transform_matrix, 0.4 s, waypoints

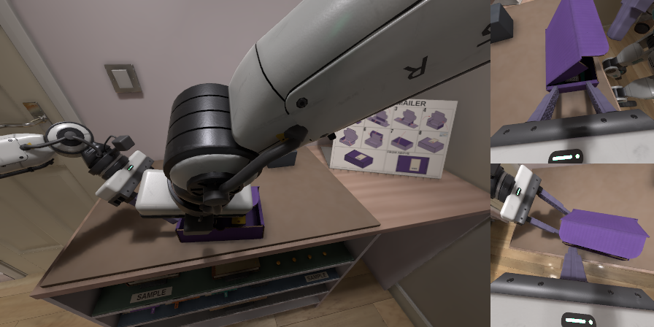R 354 112 154, 37 33 -87, 23 -94 -26, 0. L 445 195 78, 5 -60 -80, -100 -8 0, 70. Base. Camera 156 2 436, 81 2 -59, 3 -100 0
right matrix: 0.900 0.233 0.368 0.354 0.108 -0.937 0.332 0.112 0.422 -0.259 -0.869 0.154; gripper: 0.000
left matrix: 0.061 -0.997 0.048 0.445 -0.797 -0.078 -0.599 0.195 0.601 -0.002 -0.799 0.078; gripper: 0.070
base: 0.000 0.000 0.000

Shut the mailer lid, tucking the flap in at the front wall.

right matrix: 0.924 0.137 0.356 0.379 0.012 -0.944 0.330 0.120 0.381 -0.301 -0.874 0.127
left matrix: 0.062 -0.997 0.042 0.445 -0.808 -0.075 -0.584 0.196 0.586 0.002 -0.811 0.069
